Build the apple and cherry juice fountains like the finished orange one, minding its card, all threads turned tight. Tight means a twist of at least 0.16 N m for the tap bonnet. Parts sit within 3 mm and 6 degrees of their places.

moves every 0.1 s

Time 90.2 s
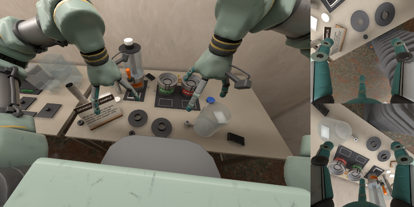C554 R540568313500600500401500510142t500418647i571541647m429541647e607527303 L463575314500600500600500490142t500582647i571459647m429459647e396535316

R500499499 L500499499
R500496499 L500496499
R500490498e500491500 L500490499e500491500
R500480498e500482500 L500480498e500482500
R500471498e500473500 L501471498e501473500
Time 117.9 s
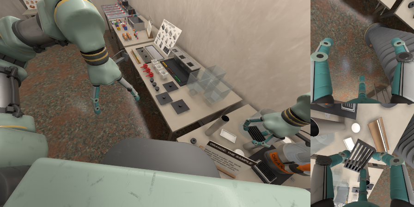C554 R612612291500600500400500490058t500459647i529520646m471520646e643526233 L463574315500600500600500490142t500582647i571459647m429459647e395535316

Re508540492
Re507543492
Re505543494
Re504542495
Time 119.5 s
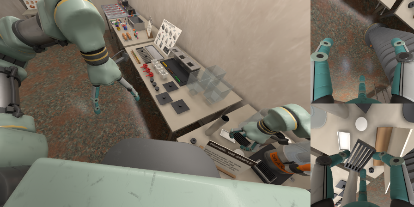C554 R610637292500600500417500445058t500459647i529520646m471520646e645567231 L463574315500600500600500490142t500582647i571459647m429459647e395535316

R498556498500465500500
R498549498500473500500
R499539499501481499500
R499524499501490499500
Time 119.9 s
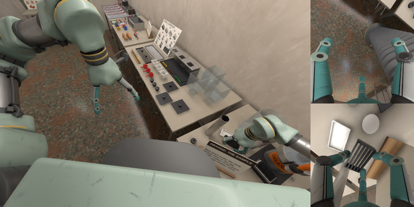C554 R610654292500600500438500422058t500459647i529520646m471520646e642577231 L463574315500600500600500490142t500582647i571459647m429459647e395535316

hold
R499502499500499500500
hold
hold
hold
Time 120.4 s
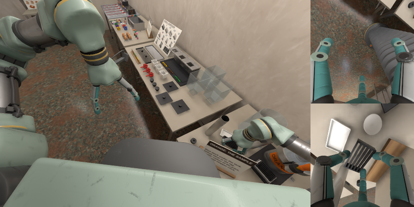C554 R610656292500600500439500421058t500459647i529520646m471520646e642579231 L463574315500600500600500490142t500582647i571459647m429459647e396535316

hold
R499484499
R500469500499499500500
R501452501498499500500
R503446504497498501500
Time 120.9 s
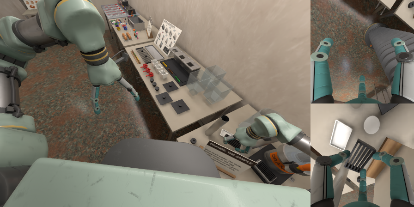C554 R611648292500600499440499420058t500459647i529520646m471520646e643574232 L463574315500600500600500490142t500582647i571459647m429459647e395535316

R510452513496498501500
R518465523495498501500
R525489532495498501500
R527512536495497501500
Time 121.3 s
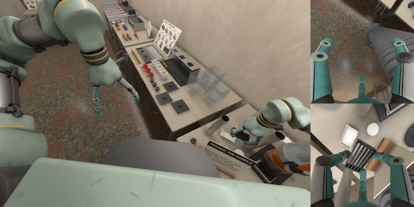C554 R616635299499600494441494419058t500459647i529520646m471520646e644571238 L463574315500600500600500490142t500582647i571459647m429459647e396535316

R523536530495497501500
R515550520495497500500
R507556509496498500500
R503553503
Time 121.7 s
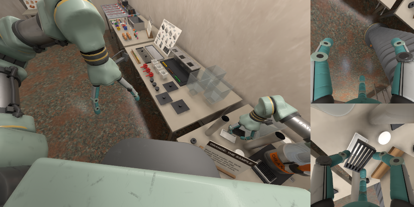C554 R622650307498599488444488418058t500459647i529520646m471520646e639582246 L463574315500600500600500490142t500582647i571459647m429459647e395535316

R500544500498499500500
R499533499
R499519499
R499509499
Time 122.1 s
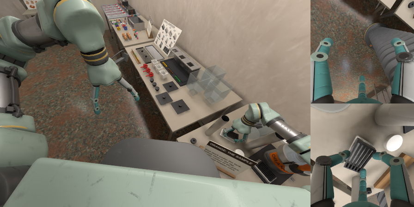C554 R623663307498599485445486418058t500459647i529520646m471520646e636589248 L463574315500600500600500490142t500582647i571459647m429459647e395535316

hold
hold
hold
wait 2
R499500499500502499500
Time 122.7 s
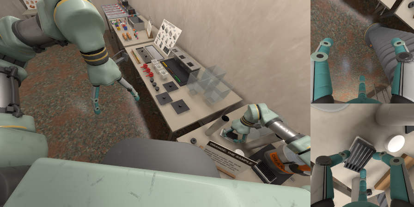C554 R623664307498599486445487418058t500459647i529520646m471520646e635589248 L463574315500600500600500490142t500582647i571459647m429459647e396535316

R498501499500504499500
R496502500500504499500
R496500501
R497500500502502503500
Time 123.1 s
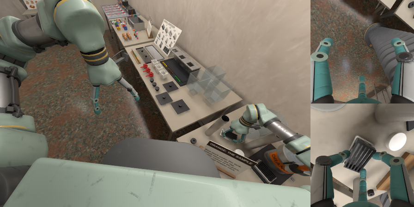C554 R622665308498599486442487420058t500459647i529520646m471520646e635590248 L463574315500600500600500490142t500582647i571459647m429459647e396535316

R499500499504501505500e499505492
R501500498504501505500
hold
R502499500501500501500
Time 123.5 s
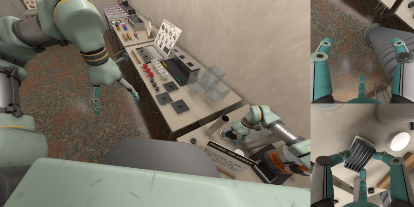C554 R622665308493599489442487420058t500459647i529520646m471520646e635591246 L463574315500600500600500490142t500582647i571459647m429459647e395535316

R502499502501500500500
R500501501504500497500
R498502499508500495500
R497503496509500494500
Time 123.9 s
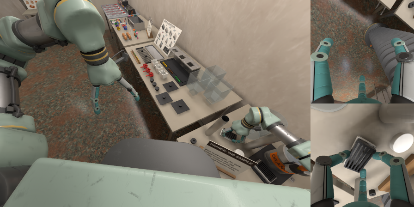C554 R622666308496600495441493419058t500459647i529520646m471520646e635591244 L463574315500600500600500490142t500582647i571459647m429459647e396535316

R498503496508500494500
R498501497
hold
hold
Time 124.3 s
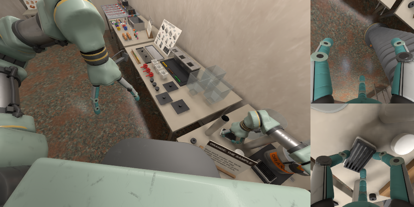C554 R622667308500600500441500419058t500459647i529520646m471520646e635592241 L463574315500600500600500490142t500582647i571459647m429459647e396535316

hold
hold
Rt500505499i500497500m500497500
R499497498t500502499i503499500m497499500
Rt500497500i508502501m492502501
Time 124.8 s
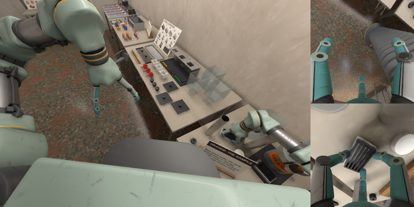C554 R622667308500600500441500419059t500459647i529520646m470520646e635592240 L463574315500600500600500490142t500582647i571459647m429459647e396535316

R499496499t500494500i512504501m488504501
Rt500494500i511504500m489504500
R499495500
R499489499i502501500m498501500
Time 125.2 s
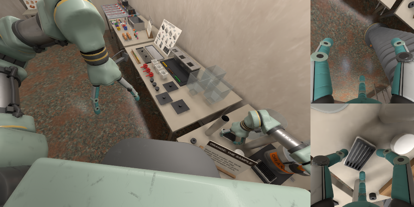C554 R622667308500600500441500419079t500453647i541524647m459524647e636591241 L463574315500600500600500490142t500582647i571459647m429459647e396535316

R499480499
R500465499500498500500
R500451500500496501500
R501439502500494501500
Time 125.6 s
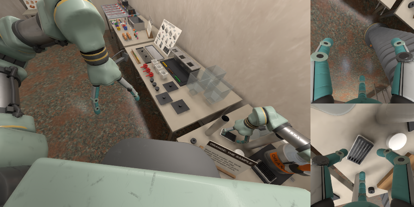C554 R622657308500600500443500418080t500452647i541524647m458524647e638586240 L463574315500600500600500490142t500582647i571459647m429459647e395535316

R502433505500493501500
R505431509500492502500
R507431514500491502500
R511435522500490502500
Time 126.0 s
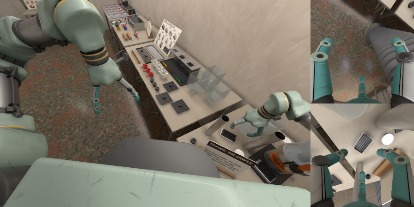C554 R624635311499600500450499413080t500452647i541524647m458524647e642574243 L463574315500600500600500490142t500582647i571459647m429459647e396535316

R515442531500489502500
R519454543500489502500
R517464551500489502500
R499470551500489502500
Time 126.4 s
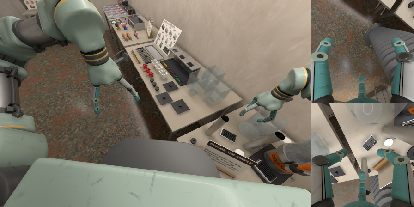C554 R629619322496600500460498408080t500452647i541524647m458524647e641569255 L463574315500600500600500490142t500582647i571459647m429459647e396535316

R477471544500490501500e484486553
R454473528500491501500e487485540
R442476513500492500500
R440480502500493501500
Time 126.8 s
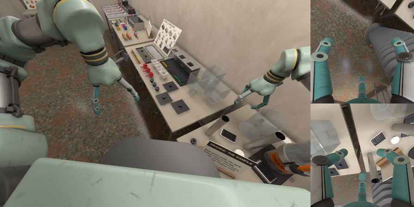C554 R619609336494600498472497404080t500452647i541524647m458524647e636565269 L463574314500600500600500490142t500582647i571459647m429459647e395535315

R447484498500495501500e492494518
R465490498500497501500
hold
R495498499
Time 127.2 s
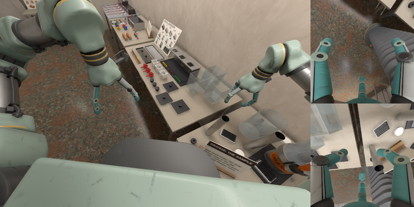C554 R605606336494600498477497403080t500452647i541524647m458524647e635563274 L463574315500600500600500490142t500582647i571459647m429459647e396535316

hold
hold
hold
B498499502
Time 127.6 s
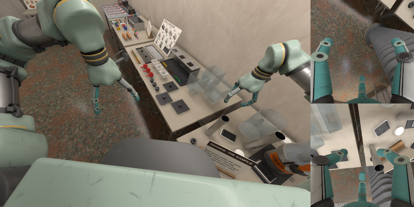C554 R605606336493600498477497403080t500452647i541524647m458524647e635563273 L463574314500600500600500490142t500582647i571459647m429459647e395535316

B492496506
B484492513
B475487521
B466483528
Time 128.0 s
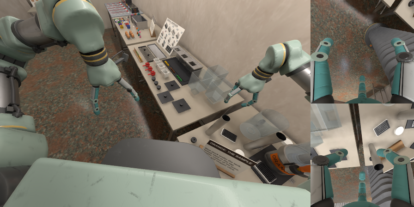C554 R605606335494600498477496403080t500452647i541524647m458524647e636563271 L463575313500600499600500490142t500582647i571459647m429459647e396535313

B458478534
B452475539
B447472543
B443470547
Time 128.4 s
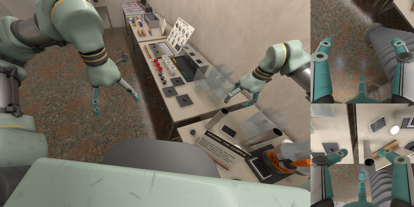C554 R605605335493600498477497403080t500452647i541524647m458524647e636563272 L463574314500600500600500490142t500582647i571459647m429459647e396535311

B440467550
B438466552
B437466552
B437466552
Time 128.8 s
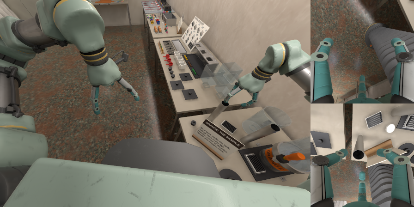C554 R605606336493600498477497403080t500452647i541524647m458524647e635563273 L463574314500600500600500490142t500582647i571459647m429459647e396535316

B439467550
B442469548
B447471544
B452474539
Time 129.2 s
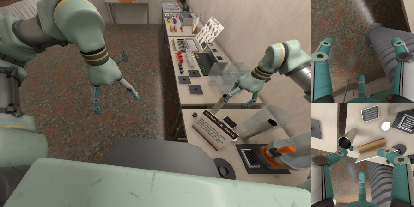C554 R605606337493600498477497403080t500452647i541524647m458524647e635563275 L463574315500600500600500490142t500582647i571459647m429459647e396535317

B459478534
B466483528
B474487522
B482491514
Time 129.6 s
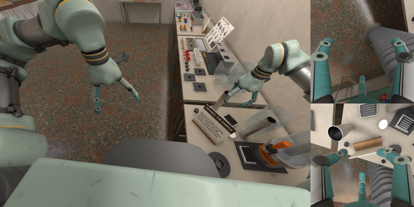C554 R605606337493600498477497403080t500452647i541524647m458524647e634563276 L463574316500600500600500490142t500582647i571459647m429459647e395535317

B491496507
hold
hold
R498499500
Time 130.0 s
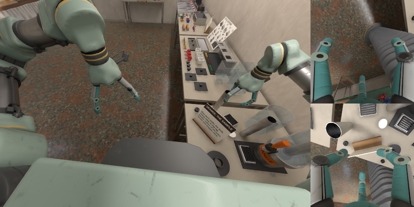C554 R605606337493600498477496403080t500452647i541524647m458524647e634563275 L463575315500600500600500490142t500582647i571459647m429459647e395535316

hold
hold
hold
hold
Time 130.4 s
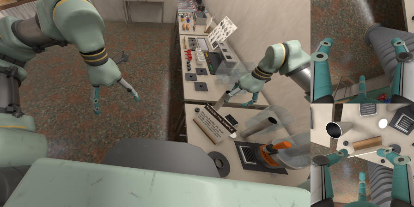C554 R605606336493600498477497403080t500452647i541524647m458524647e635563273 L463574314500600500600500490142t500582647i571459647m429459647e396535316

hold
hold
R498483500500499500500t500506500i495497500m505497500
R498467498500498500500t500501500i499499500m501499500
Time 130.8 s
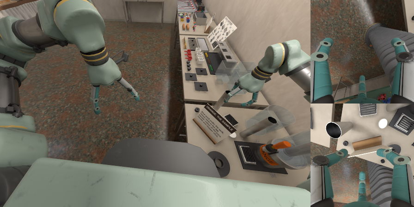C554 R605605336493600498477496403077t500453647i541524647m459524647e635563274 L463574315500600500600500490142t500582647i571459647m429459647e396535316

R496448498500497500500t500505500i493496499m507496499e499466509
R492440497500496501500i497498500m503498500e498456511
R481439498500495501500t500505500i496497500m504497500e493455514
R469449498500494501500t500505500i496498500m504498500e490462517
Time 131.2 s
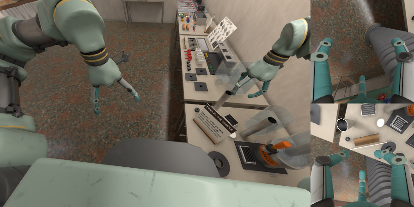C554 R602587336493600498481496402067t500458647i536520647m464521647e634550276 L463574314500600500600500490142t500582647i571459647m429459647e395535316

R457480499499493501500t500501500i498499500m502499500e487484521
R451511500499493501500t500506499i492495498m508495498e486504522
R452538502499493501500t500502500i498499500m502499500e485525523 Le499501500
R458551505499493501500t500505499i494497499m506497499
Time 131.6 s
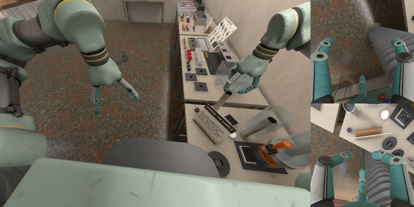C554 R588586336492600496489495401054t500463646i530517646m470517646e631548283 L463575315500600500600500490142t500582647i571459647m429459647e396535316

R468556511499492502500t500500501i502501501m498501501
R476559516500492502500t500499500 L500498498
R487560523500492502500
R497559529500492502500
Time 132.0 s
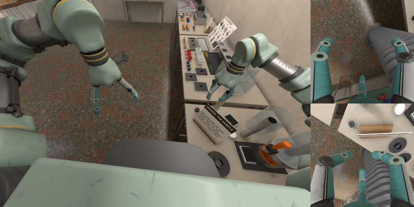C554 R578606341491599494499494400056t500463646i531518647m469518647e625560289 L463574314500600500600500490142t500582647i571459647m429459647e396535316

R507557534500492501500
R514554536500492501500
R517554536500493501500
R518555534500494501500
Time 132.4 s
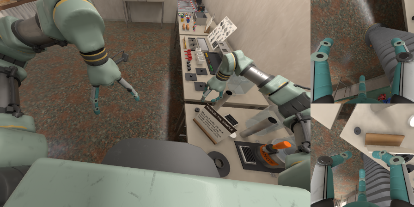C554 R582626353489599492508493401057t500463646i532518647m468518647e618568294 L463574314500600500600500490142t500582647i571459647m429459647e396535316

R516556530500495500500
R514556524501495500500
R510551517501496500500
R506543509501497500500
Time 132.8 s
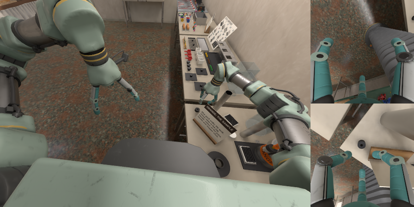C554 R587645363489599491514492401057t500463646i532518647m468518647e609576299 L463574314500600500600500490142t500582647i571459647m429459647e396535315

R502527504
hold
hold
hold
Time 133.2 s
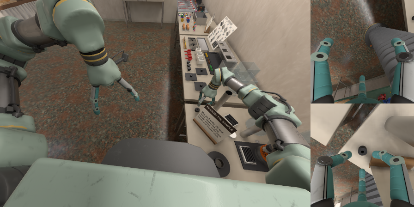C554 R587653364489599491516493401057t500463646i532518647m468518647e606579301 L463574314500600500600500490142t500582647i571459647m429459647e396535316

hold
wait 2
R495509493
R490521488e495518495
R489534487
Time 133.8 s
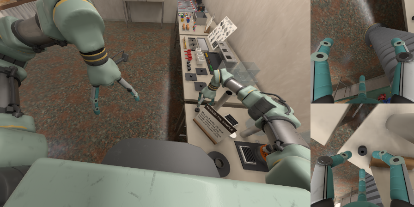C554 R586655363489599491516493401057t500463646i532518647m468518647e606581300 L463574314500600500600500490142t500582647i571459647m429459647e396535315

R492540491
R496537496
R498530498
R500517499
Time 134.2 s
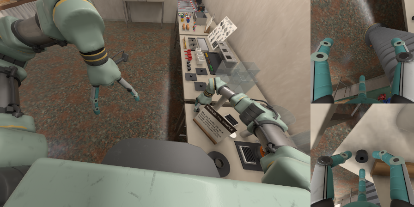C554 R584668361489599491516493401057t500463646i532518647m468518647e601589299 L463574314500600500600500490142t500582647i571459647m429459647e396535316

R500508498
hold
hold
hold
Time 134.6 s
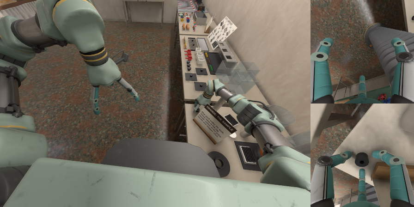C554 R584671361489599491516493401057t500463646i532518647m468518647e600590299 L463574314500600500600500490142t500582647i571459647m429459647e396535316

Ri500501500
hold
Ri501501500
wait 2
Rt500504500i496498500m505498500
hold
Rt500504500i496498500m505497500
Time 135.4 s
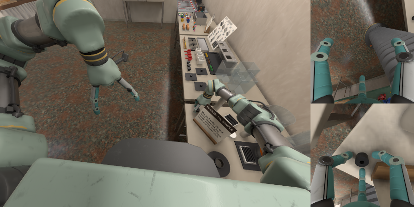C554 R584671361489599491516493401051t500466646i529517647m471517647e600590299 L463574314500600500600500490142t500582647i571459647m429459647e396535316

Rt500504500i496498500m504497500
Rt500504500i496498500m504497500
Rt500504500i496497500m505497500
Rt500504500i496497500m505498500
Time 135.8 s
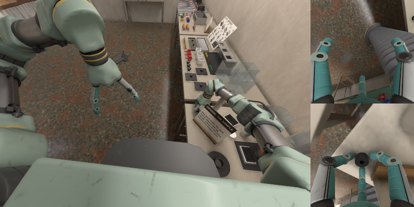C554 R584671361489599491516493401041t500470646i525515647m476513647e600590299 L463574314500600500600500490142t500582647i571459647m429459647e396535316

Rt500504500i496497500m505497500
Rt500504500i496498500m505497500
Rt500504500i496498500m505497500
Rt500499500i495498500m501500500
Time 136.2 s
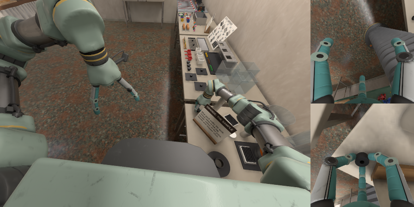C554 R584671361489599491516493401032t500474647i521512647m481511647e600590299 L463574314500600500600500490142t500582647i571459647m429459647e396535316

Rt500504499i494497498m506496497
Rt500509496i488494494m512493493
Rt500512495i487493493m515491492
R499493499t500509497i490494495m512494495
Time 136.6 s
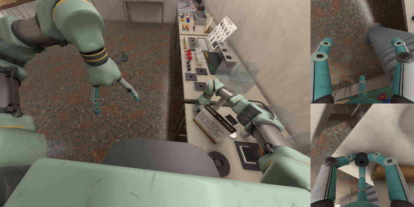C554 R584671361489599491516493401029t500475646i520511646m482510646e600590299 L463574314500600500600500490142t500582647i571459647m429459647e396535316

R499484498m511494495
R500469498
R500455498i489495495
R500443498
